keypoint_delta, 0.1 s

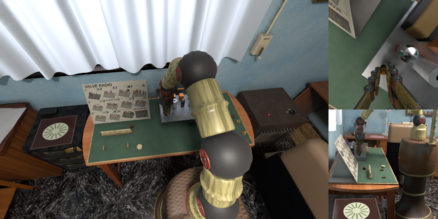R 15 861 581, 0 100 -1, 70 1 72, 12. Base. Camera 959, 0 82 57, 100 0 0

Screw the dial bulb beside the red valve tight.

R500498501507500513497499486 B500500500
